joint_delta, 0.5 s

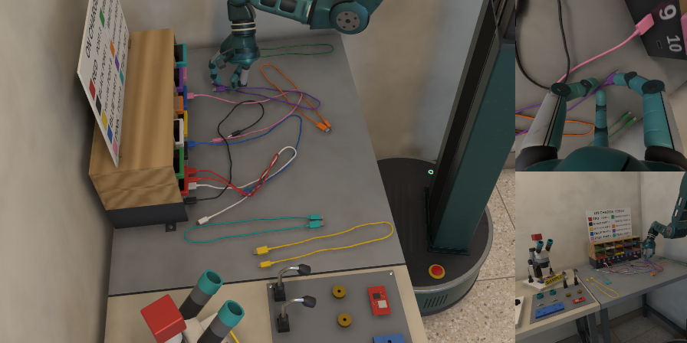R joints 8 21 79 34 -110 50, 532 5 49, 32 3 -95, 55 -82 16, 23, tips 0 -15 153, 26 15 153, -12 7 152. Torso joints 695. Base. Camera 245 1081 1058, 13 -61 -78, -99 -14 -6

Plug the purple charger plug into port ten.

R498676154432478432501t500500500i500500500m500500500
